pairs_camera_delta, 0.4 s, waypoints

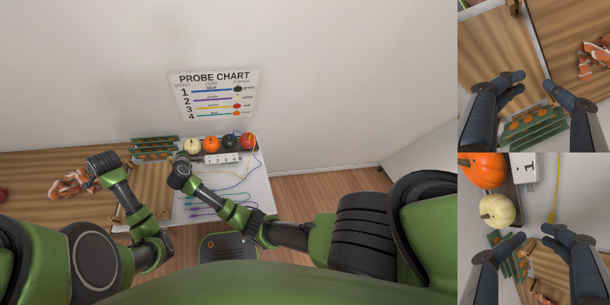R -213 50 801, -10 13 99, 10 99 -12, 22, tips 0 -20 146, 12 19 146, -12 19 147. L -527 129 697, -20 54 81, -92 -40 4, 26, tips 0 22 145, 12 -21 147, -12 -21 147. Base. Camera 1701, 0 -54 -84

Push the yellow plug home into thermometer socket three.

R: position x=-19 y=+40 z=+72 rotation rx=-21.8 ry=+6.2 rz=+12.8 grip=+1 thumb thumb_x=+0 thumb_y=+0 thumb_z=-1 index index_x=+0 index_y=+0 index_z=+0 middle middle_x=+0 middle_y=+1 middle_z=+0 | L: position x=+0 y=+0 z=+0 thumb thumb_x=+0 thumb_y=+0 thumb_z=+1 index index_x=+0 index_y=+0 index_z=+0 middle middle_x=+0 middle_y=+0 middle_z=+0 | base forward=+0 left=+0 turn_left=+0.0
